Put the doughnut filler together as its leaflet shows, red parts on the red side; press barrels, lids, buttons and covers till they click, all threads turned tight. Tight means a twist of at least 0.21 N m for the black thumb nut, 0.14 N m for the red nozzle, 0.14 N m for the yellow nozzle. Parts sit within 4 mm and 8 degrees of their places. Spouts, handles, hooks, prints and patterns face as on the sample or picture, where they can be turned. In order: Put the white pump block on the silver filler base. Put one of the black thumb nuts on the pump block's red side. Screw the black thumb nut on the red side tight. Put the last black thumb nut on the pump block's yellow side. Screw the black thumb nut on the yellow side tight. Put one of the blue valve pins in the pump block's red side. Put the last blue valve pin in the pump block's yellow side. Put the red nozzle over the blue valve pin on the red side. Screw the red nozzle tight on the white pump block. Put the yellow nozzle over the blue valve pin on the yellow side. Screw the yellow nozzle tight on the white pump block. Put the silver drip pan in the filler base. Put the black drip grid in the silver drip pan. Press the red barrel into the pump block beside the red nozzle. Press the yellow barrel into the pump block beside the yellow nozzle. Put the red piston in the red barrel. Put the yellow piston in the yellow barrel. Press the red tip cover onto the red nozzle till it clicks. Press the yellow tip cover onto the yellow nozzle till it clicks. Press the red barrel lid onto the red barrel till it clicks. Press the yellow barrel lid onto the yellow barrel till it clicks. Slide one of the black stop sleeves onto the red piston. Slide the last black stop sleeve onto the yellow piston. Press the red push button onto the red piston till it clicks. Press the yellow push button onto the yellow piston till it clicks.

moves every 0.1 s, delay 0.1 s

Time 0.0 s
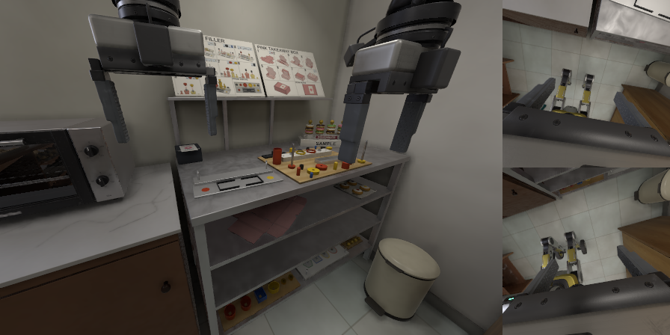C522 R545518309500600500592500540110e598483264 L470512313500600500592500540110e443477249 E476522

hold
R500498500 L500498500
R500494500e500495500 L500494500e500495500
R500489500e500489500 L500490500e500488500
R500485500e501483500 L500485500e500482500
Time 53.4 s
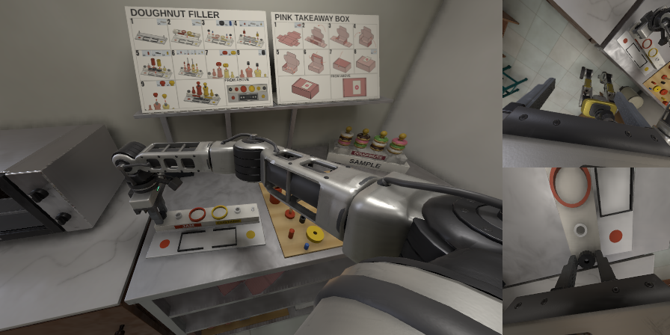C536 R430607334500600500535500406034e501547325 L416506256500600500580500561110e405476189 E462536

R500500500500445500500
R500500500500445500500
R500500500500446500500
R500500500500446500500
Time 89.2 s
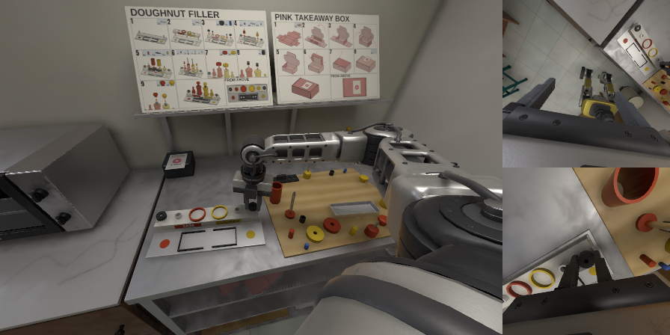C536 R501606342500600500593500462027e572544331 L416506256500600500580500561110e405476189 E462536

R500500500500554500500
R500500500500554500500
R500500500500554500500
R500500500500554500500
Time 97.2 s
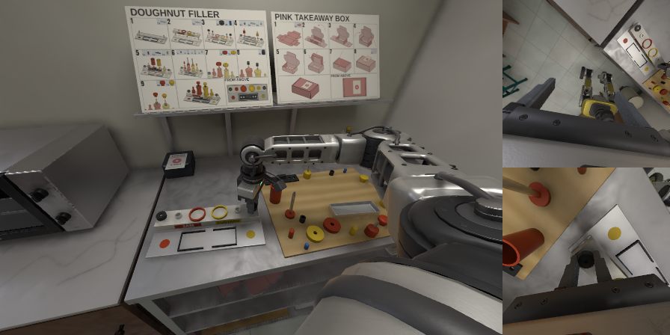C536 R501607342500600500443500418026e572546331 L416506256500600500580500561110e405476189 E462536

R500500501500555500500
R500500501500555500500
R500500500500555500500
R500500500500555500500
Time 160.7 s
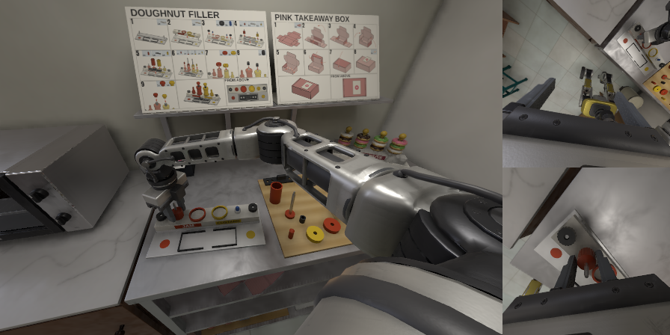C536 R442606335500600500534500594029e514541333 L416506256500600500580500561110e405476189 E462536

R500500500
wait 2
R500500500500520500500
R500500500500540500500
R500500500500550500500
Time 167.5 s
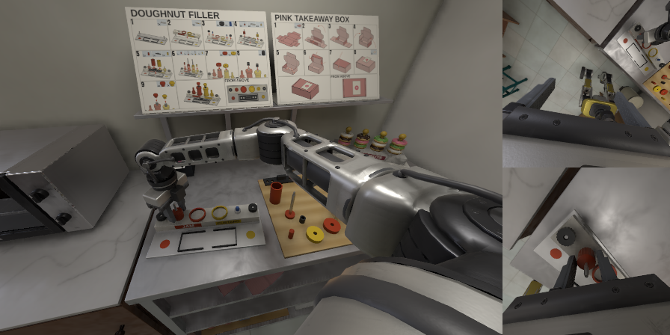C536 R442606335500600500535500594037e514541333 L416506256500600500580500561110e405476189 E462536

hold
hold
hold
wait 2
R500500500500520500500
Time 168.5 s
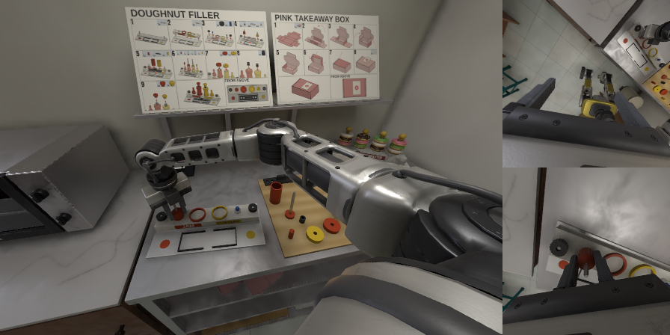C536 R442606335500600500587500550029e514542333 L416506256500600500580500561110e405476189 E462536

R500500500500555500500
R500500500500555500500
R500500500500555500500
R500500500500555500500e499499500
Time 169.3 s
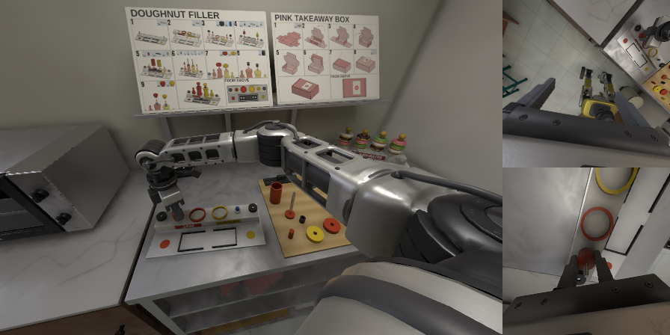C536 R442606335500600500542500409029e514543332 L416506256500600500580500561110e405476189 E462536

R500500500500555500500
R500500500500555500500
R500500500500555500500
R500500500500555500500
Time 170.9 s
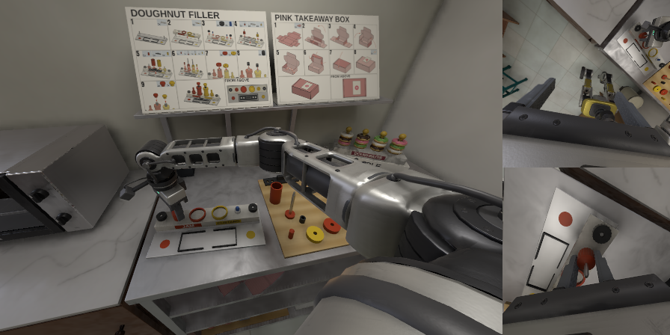C536 R442606335500600500426500567029e514547332 L416506256500600500580500561110e405476189 E462536

R500500500500501500510
R500500500500501500509
hold
R500500500500501500500
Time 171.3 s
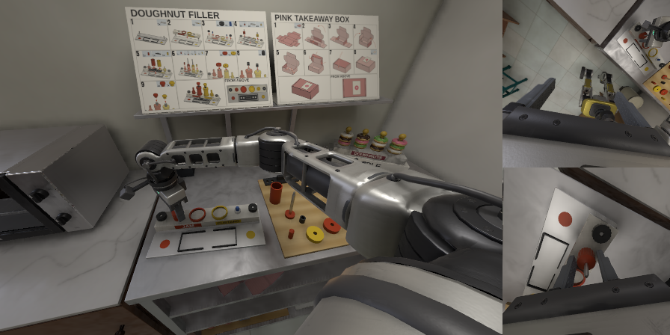C536 R442606335500600500426500568038e514547332 L416506256500600500580500561110e405476189 E462536

hold
hold
R500488500
R501476501500499500500
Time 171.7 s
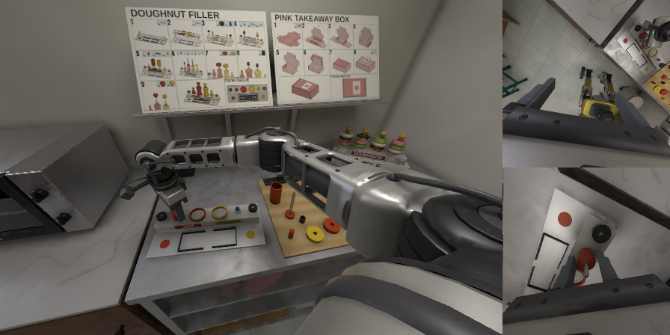C536 R442605335500600500427500568038e514546332 L416506256500600500580500561110e405476189 E462536

R507467503500496500500
R515465505500491500500
R526472511500487500500
R536483516500485500500
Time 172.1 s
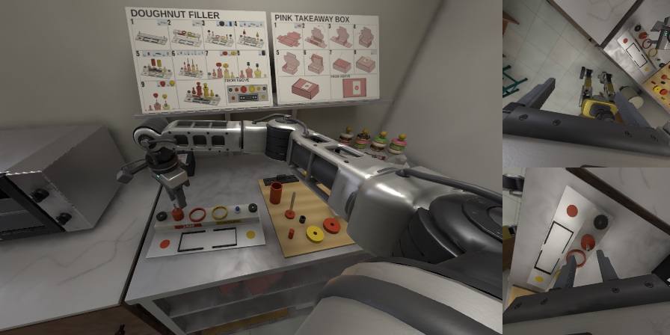C536 R449591338500600500419499559038e521540336 L416506256500600500580500561110e405476189 E462536

R542492517500484500500
R542496517500483499500
R542498518499483499500
R542499518499484500500
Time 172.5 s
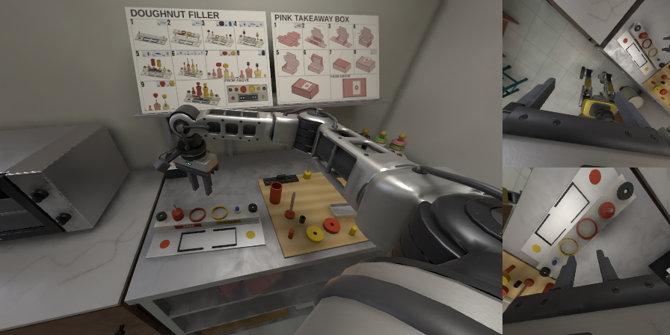C536 R467588345500600500407500537038e539538339 L416506256500600500580500561110e405476189 E462536

R543501518500484500500
R543502518500484500500
R543502518500484499500
R544503518500483499500
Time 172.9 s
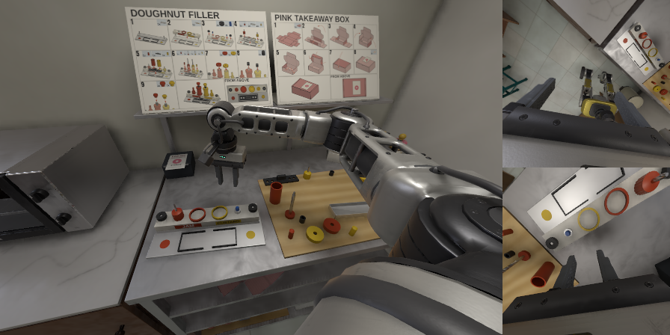C536 R486589353500600500401500513038e557538337 L416506256500600500580500561110e405476189 E462536

R546503519500483500500
R548503520500484500500
R549503520500484500500
R548504520500483500500
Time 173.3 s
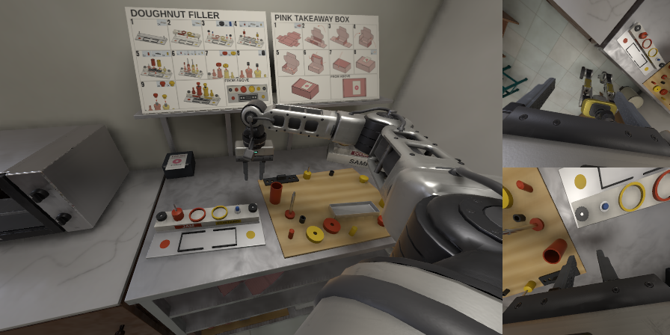C536 R507590362500600500401500488038e573537332 L416506256500600500580500561110e405476189 E462536

R547503520500483499500
R546503520500484499500
R545503520500484500500
R544503520500483500500
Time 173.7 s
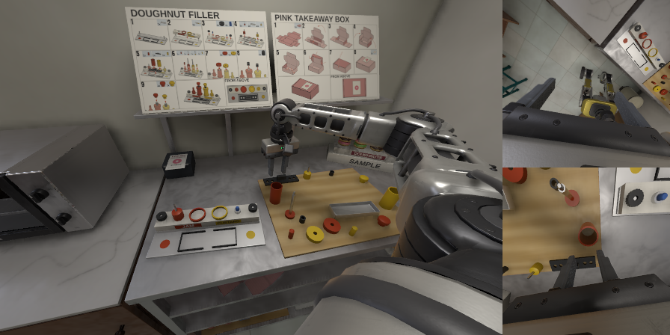C536 R528592370500600499407500464038e584536326 L416506256500600500580500561110e405476189 E462536

R543503520501483500500
R542504521501483500500
R542504523500483500500
R541504525500483500500
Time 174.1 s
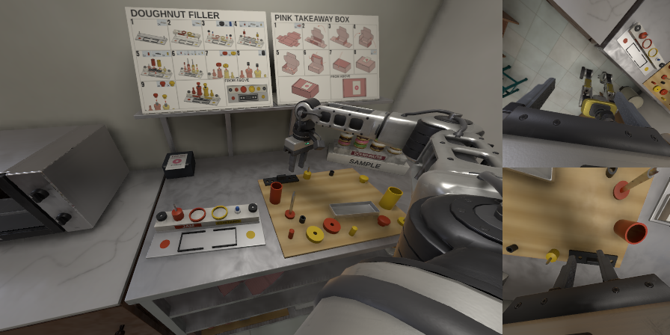C536 R546593380500600500419499442038e589536322 L416506256500600500580500561110e405476189 E462536

R538505527500484499500
R534506529500484499500
R523509527500487500500
R511512521501490500500e486501511
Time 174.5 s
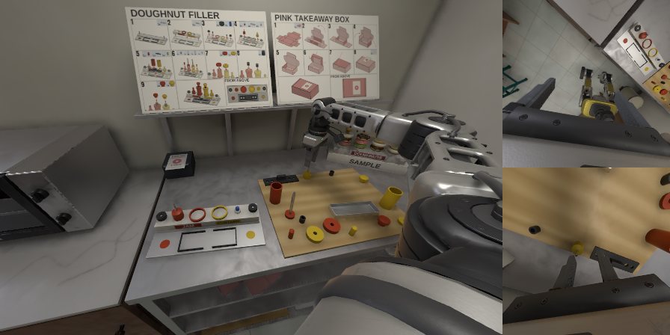C536 R561596392500600499434499425038e586537324 L416506256500600500580500561110e405476189 E462536

R503510512
R500505505
hold
hold
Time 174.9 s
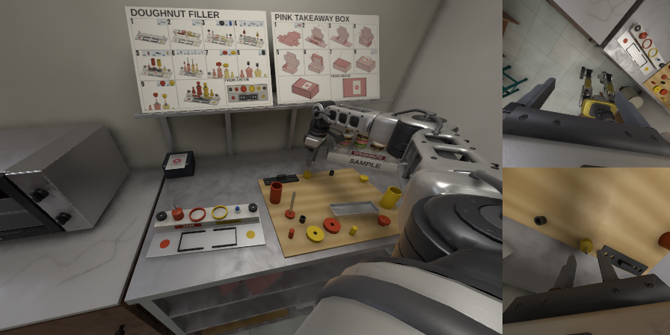C536 R562599395500600500437500422038e583537326 L416506256500600500580500561110e405476189 E462536

hold
R500509500
R500519500
R500524501
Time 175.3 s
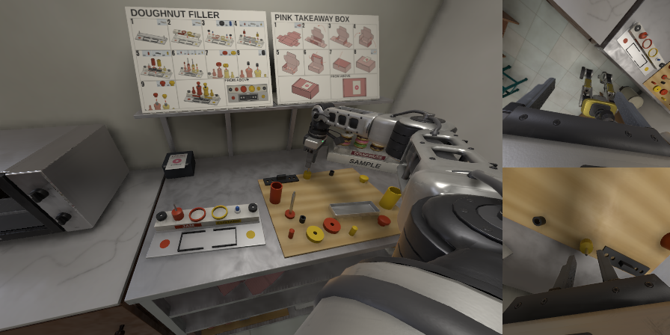C536 R562603395500600500437500422038e583538327 L416506256500600500580500561110e405476189 E462536

R500525500
R500525500
R500523500
R499515500
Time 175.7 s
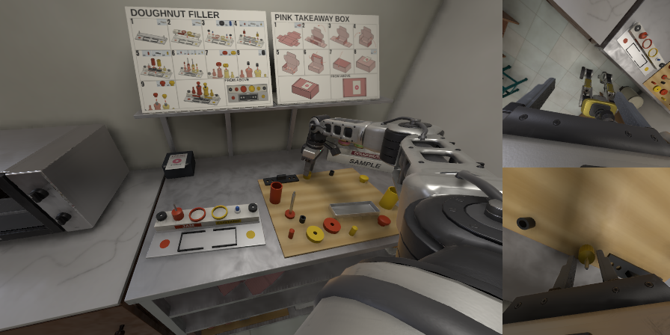C536 R562613395500600500437500422038e580541327 L416506256500600500580500561110e405476189 E462536

R499507500
R500502500
R501501500
R500500500500500500462
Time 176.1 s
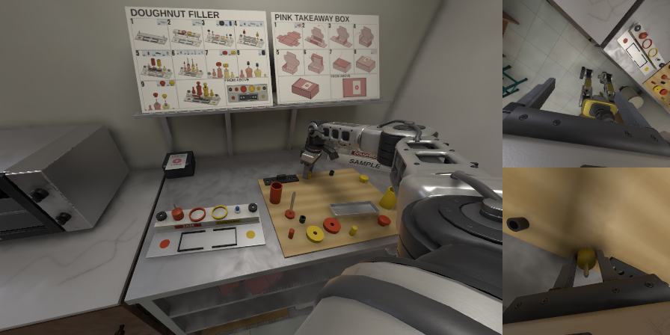C536 R562615395500600500437500422038e580542328 L416506256500600500580500561110e405476189 E462536

R500500500
hold
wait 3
R500490497500498500500
R499479492500495500500
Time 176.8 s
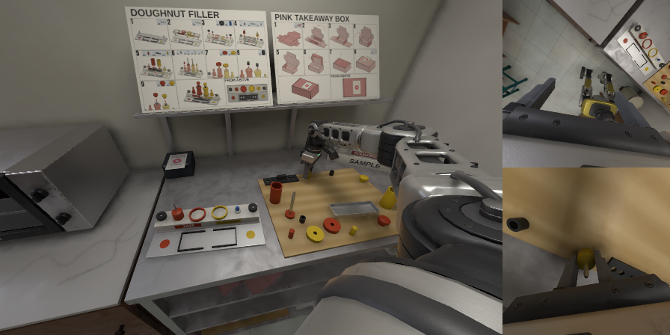C536 R562615395500600500438500422029e581541327 L416506256500600500580500561110e405476189 E462536

R495471483500491500500
R488469476499488500500
R479472472499487500500
R472477471500486500500
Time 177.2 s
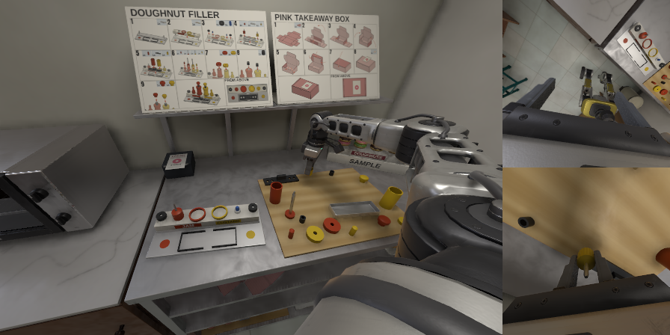C536 R558603387500600500450500414029e589536322 L416506256500600500580500561110e405476189 E462536

R468482471500486500500
R466486472499486500500
R463489473499486500500
R461491474499486501500
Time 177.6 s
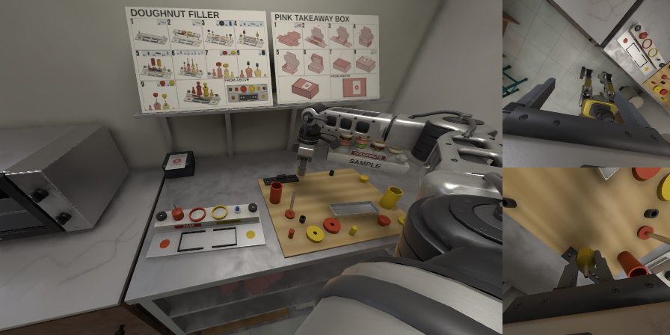C536 R544595374501600500469501405029e591535320 L416506256500600500580500561110e405476189 E462536

R461493474499486501500
R461495475500486500500
R460496475500486500500
R459497476500487500500e481499514
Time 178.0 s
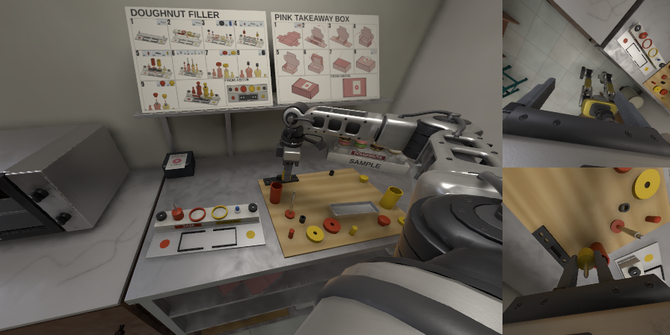C536 R526592363500600500490500400029e586536324 L416506256500600500580500561110e405476189 E462536

R459498476500486500500
R459498476500486500500
R460500475499486500500
R459501475499486501500
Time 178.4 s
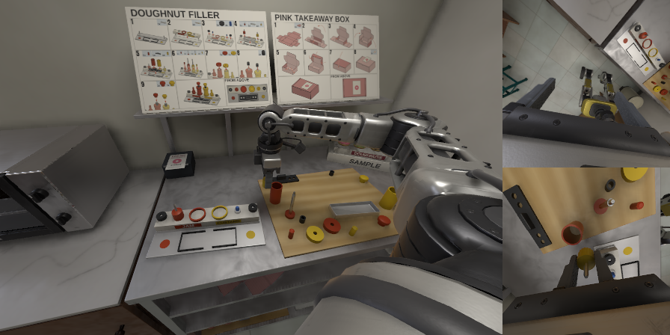C536 R508591352501600501512500401029e575537331 L416506256500600500580500561110e405476189 E462536

R460504476500486501500
R462507477500487500500
R471511482500490500500
R482514489500492500500
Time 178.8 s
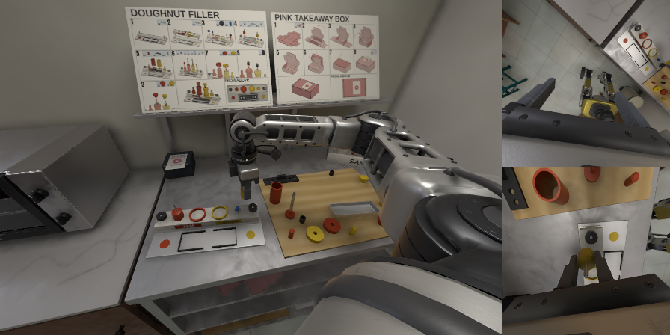C536 R491594342500600500531500405029e562540336 L416506256500600500580500561110e405476189 E462536

R492513495
R497510499
R500507500
R500505500
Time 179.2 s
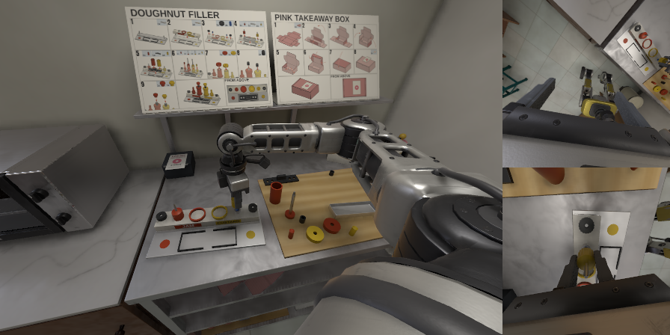C536 R488599340500600500536500407029e560542336 L416506256500600500580500561110e405476189 E462536

hold
hold
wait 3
R501501501
R501503501
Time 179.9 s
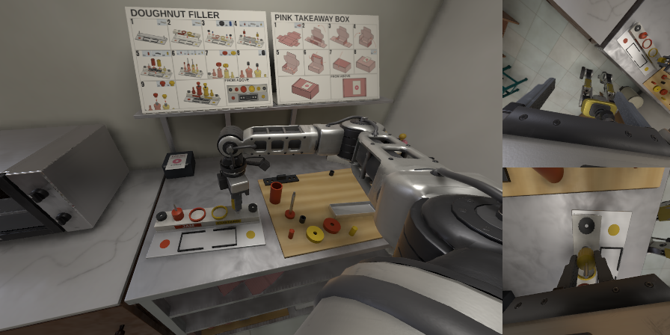C536 R488600340500600500536500407029e560542336 L416506256500600500580500561110e405476189 E462536

R501508500
R501512500
R500511500
R500509500
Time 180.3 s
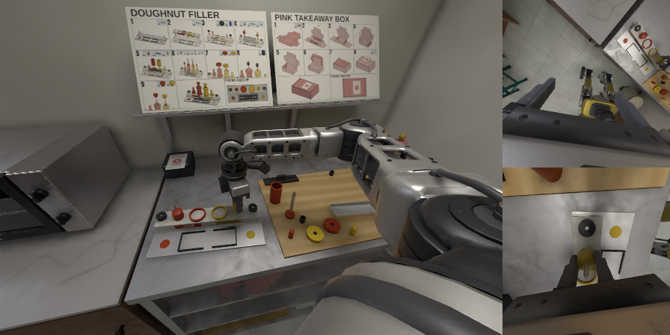C536 R488604340500600500536500407029e560544336 L416506256500600500580500561110e405476189 E462536

R500505500
hold
hold
R500501500500517500500
R500501500500536500500
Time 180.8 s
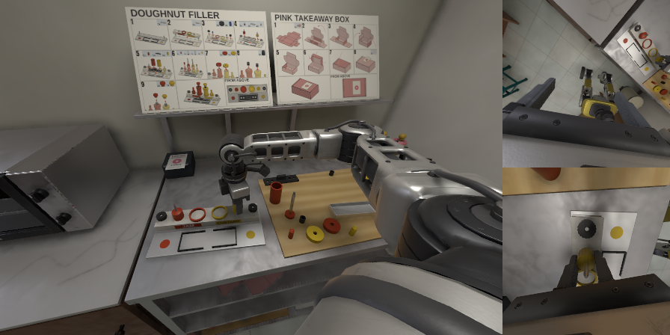C536 R488605340500600500533500406029e560544336 L416506256500600500580500561110e405476189 E462536

R500501500500545500500e501500500
R500501500500549500500
R500501501500550500500
R500501501500550500500
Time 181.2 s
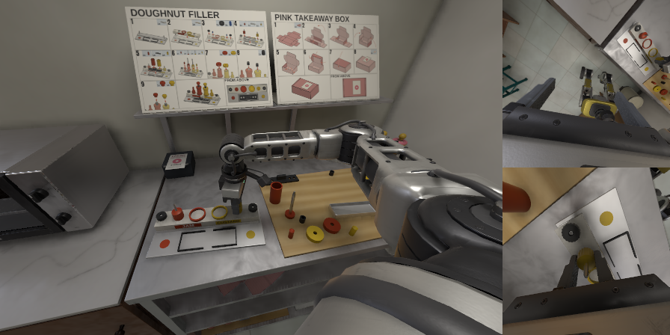C536 R489605340500600500466500406029e560545336 L416506256500600500580500561110e405476189 E462536

R500501501500551500500
R500501501500551500500
R500501501500550500500e500500500
R500501501500550500500
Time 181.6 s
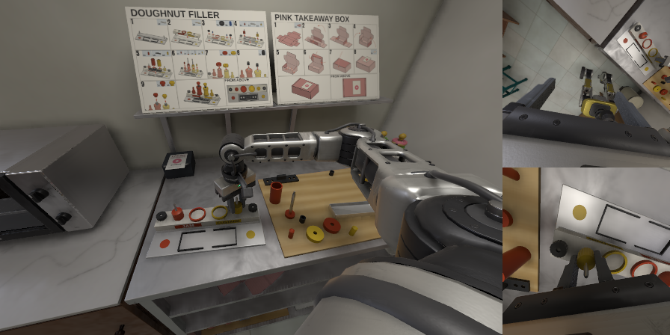C536 R488605340500600500411500454029e560546335 L416506256500600500580500561110e405476189 E462536

R500501501500550500500
R500501501500550500500
R500501501500550500500
R500501501500550500500
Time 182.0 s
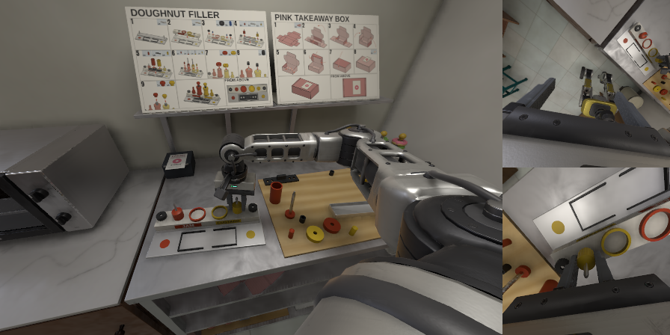C536 R488605340500600500404500528029e560547335 L416506256500600500580500561110e405476189 E462536

R501501501500550500500
R501501501500548500500
R501501501500539500500e500499500
R501501501500527500510
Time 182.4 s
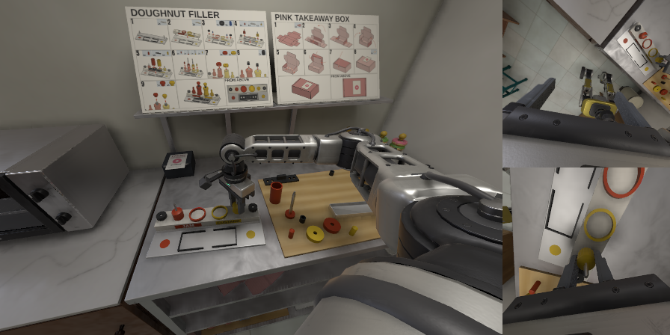C536 R489605340500600500446500584029e561548335 L416506256500600500580500561110e405476189 E462536

R501501501500514500508
hold
hold
hold
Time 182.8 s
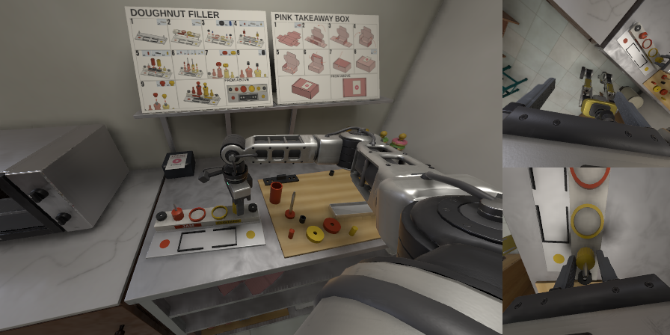C536 R489605341500600500462500592037e561548335 L416506256500600500580500561110e405476189 E462536

hold
R499500500500480500500
R499500500500460500500
R500500500500451500500
R500500500500448500500
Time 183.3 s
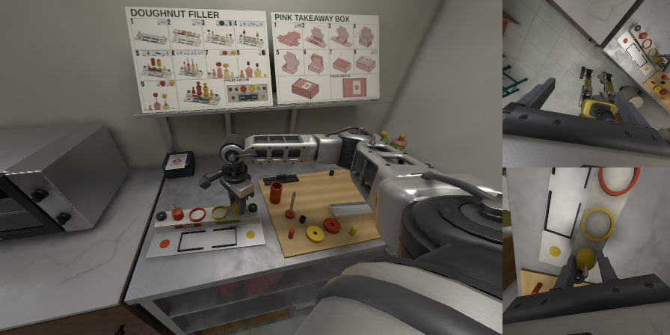C536 R489605340500600500423500564037e561548335 L416506256500600500580500561110e405476189 E462536

R500499500500446500500
R500500500500445500500
R500500500500445500500
R500500500500445500500e500495501
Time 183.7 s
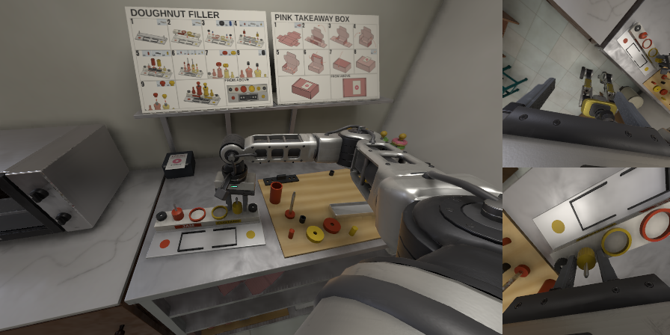C536 R489605340500600500401500487037e560547335 L416506256500600500580500561110e405476189 E462536

R499500500500445500500
R500500500500446500500
R500500499500446500500
R500499500500445500500
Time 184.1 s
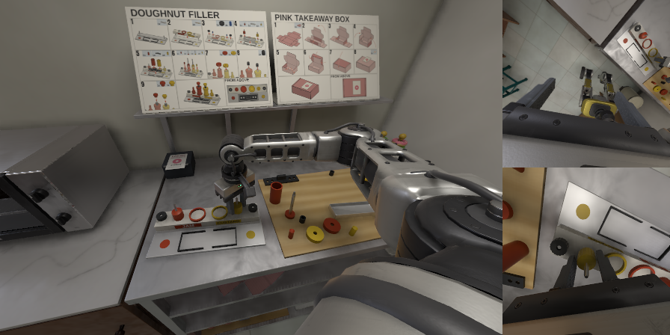C536 R489605340501600500442500419037e560546335 L416506256500600500580500561110e405476189 E462536

R500499500500445500500
R500500500500445501500e500493501
R500501500500445501500
R500500500500446500500
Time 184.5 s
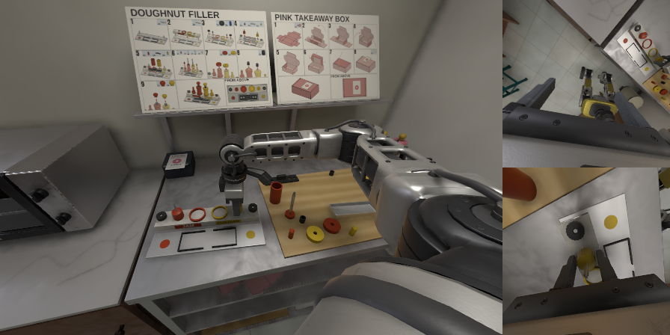C536 R488605340500600500521500402037e560543336 L416506256500600500580500561110e405476189 E462536

R500500500500446500500
R500500500500445500500
R501500500500445500500
R500499500500446500500
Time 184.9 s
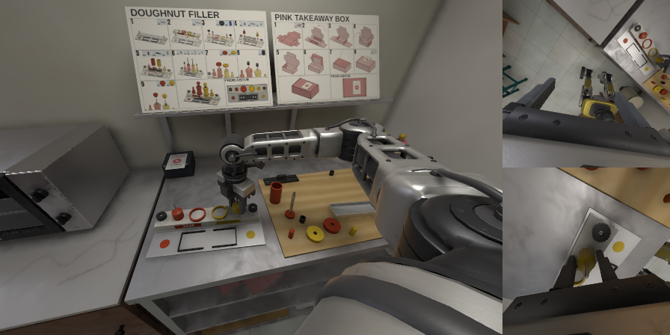C536 R489605340500600500586500449037e560543336 L416506256500600500580500561110e405476189 E462536

R500499500500446500500
R500500500500445500500
R500500500500445500500
R500500500500445500500e498495501
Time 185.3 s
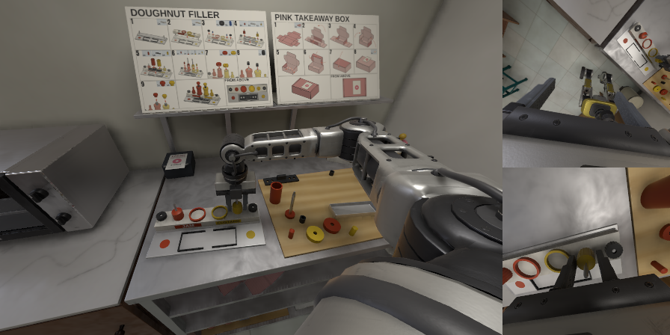C536 R489605340500600500596500529037e560542336 L416506256500600500580500561110e405476189 E462536

R500500500500445500500
R500500500500448500500
R500500500500458500500
R500500500500471500500
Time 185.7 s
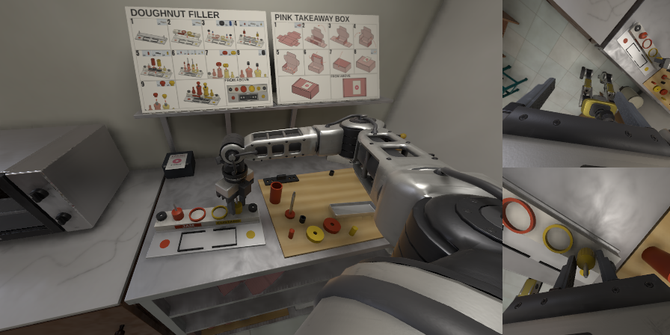C536 R489605340500600500551501586037e560541336 L416506256500600500580500561110e405476189 E462536

R500500500500485500500
hold
hold
R500500500500500500463
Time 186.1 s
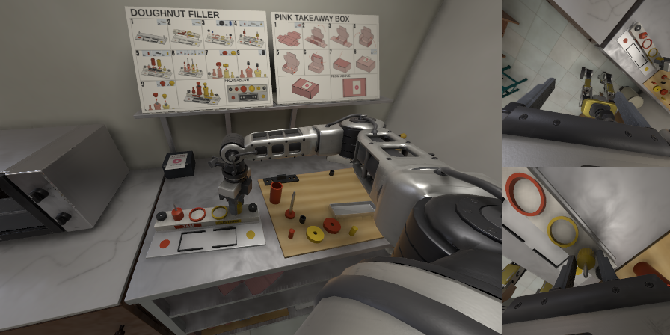C536 R489605340500600499539501592037e560541336 L416506256500600500580500561110e405476189 E462536

hold
hold
hold
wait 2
R500500500500520500500
